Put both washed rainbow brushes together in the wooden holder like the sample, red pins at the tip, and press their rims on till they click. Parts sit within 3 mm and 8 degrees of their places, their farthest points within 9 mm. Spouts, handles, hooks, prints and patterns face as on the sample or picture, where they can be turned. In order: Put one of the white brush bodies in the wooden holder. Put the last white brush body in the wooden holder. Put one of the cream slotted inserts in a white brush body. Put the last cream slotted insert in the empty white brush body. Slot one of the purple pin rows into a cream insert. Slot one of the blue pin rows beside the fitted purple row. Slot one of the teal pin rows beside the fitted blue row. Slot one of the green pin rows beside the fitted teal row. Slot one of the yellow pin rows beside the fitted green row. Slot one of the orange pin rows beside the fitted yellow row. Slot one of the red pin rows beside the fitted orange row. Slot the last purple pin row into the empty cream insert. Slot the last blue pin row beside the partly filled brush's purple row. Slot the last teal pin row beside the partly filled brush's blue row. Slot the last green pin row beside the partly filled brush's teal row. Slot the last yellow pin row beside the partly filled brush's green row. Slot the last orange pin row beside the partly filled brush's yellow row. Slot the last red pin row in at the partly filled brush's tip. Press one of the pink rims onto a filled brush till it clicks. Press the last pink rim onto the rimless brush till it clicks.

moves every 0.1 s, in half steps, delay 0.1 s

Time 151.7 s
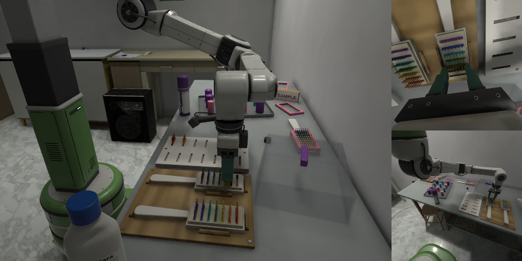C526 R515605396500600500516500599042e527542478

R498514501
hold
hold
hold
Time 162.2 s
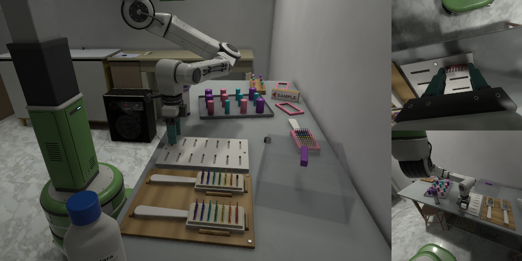C526 R476611458500600500516500599050e526556524

hold
hold
R500500500500500500496
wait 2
R500486500
R500468500
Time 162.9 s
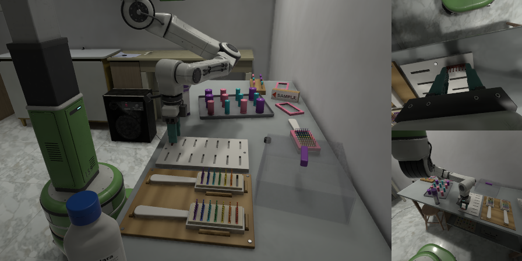C526 R476610458500600500516500599042e526556524

R504448494e521466477
R513440482e535436461
R534454453e530442455
R553474429e518462457
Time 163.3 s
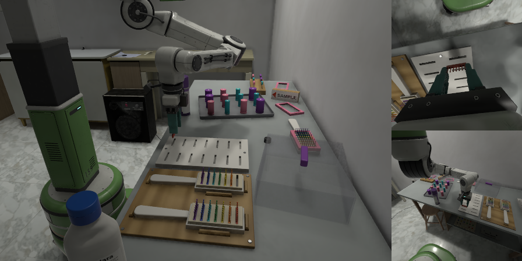C526 R478600455500600500516500599042e530548519

R561488418
R564494414
R563498412
R564498414
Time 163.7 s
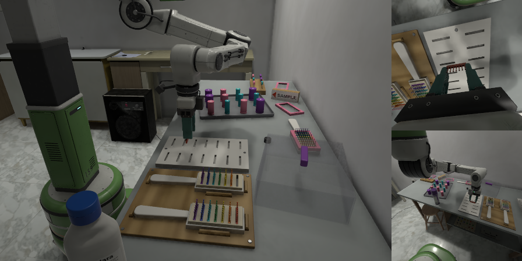C526 R491597437499600500516500599042e533542510

R564498414
R564498414e501480444
R564498414e499476441
R565498416
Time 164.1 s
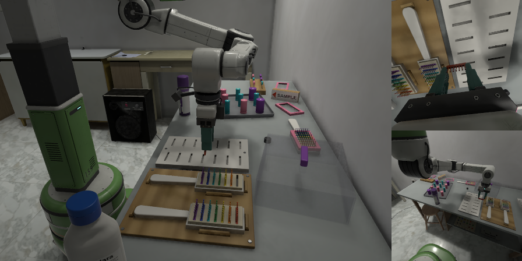C526 R505597419499600500516500599042e533539498

R562498415
R563500417499500498500
R555510429
R543522443
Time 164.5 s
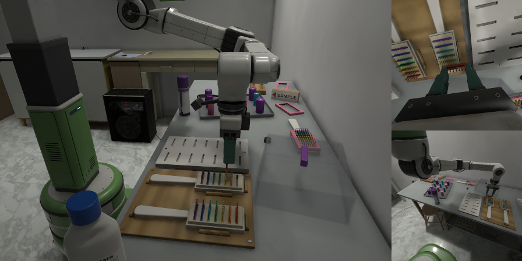C526 R518597401499600500515500599042e531536484

R525534469
R509536490
R500524500
hold
